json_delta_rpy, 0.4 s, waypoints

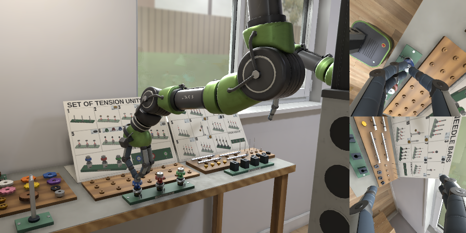R 456 -266 256, 69 -8 -72, 72 4 69, 126, tips 0 -75 146, 12 74 147, -12 74 147. L 380 319 83, 0 0 -100, 86 51 0, 1, tips 0 10 145, 12 -8 146, -12 -8 147. Base. Camera -420 669 423, 84 -50 -19, -51 -86 2

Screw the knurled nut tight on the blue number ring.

{"right": {"position": {"x": 0.3, "y": -0.3, "z": -0.2}, "thumb": {"thumb_x": 0.0, "thumb_y": 0.1, "thumb_z": 0.0}, "index": {"index_x": 0.0, "index_y": -0.1, "index_z": 0.0}, "middle": {"middle_x": 0.0, "middle_y": -0.1, "middle_z": 0.0}}, "left": {"position": {"x": 1.1, "y": -0.6, "z": -0.7}, "rotation": {"roll": -0.3, "pitch": -0.1, "yaw": 45.9}, "grip": 0.11, "thumb": {"thumb_x": 0.0, "thumb_y": 6.8, "thumb_z": 0.6}, "index": {"index_x": 0.0, "index_y": -5.7, "index_z": 0.3}, "middle": {"middle_x": 0.0, "middle_y": -4.8, "middle_z": 0.0}}, "base": {"forward": 0.2, "left": 0.1, "turn_left": 0.0}}
